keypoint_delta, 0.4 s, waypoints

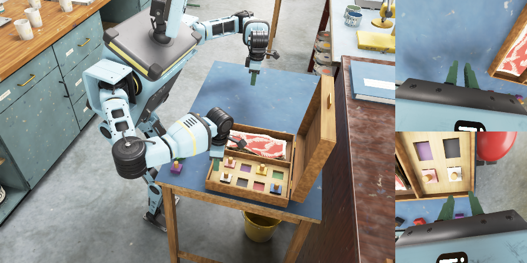R 71 879 788, 0 100 0, -14 0 -99, 34. L 258 819 1244, 0 100 0, -23 0 -97, 16. Base. Camera 996, 0 67 74, 100 0 0

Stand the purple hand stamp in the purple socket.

R499500499501500501501500501 L500499499499501501499501501 B453443532
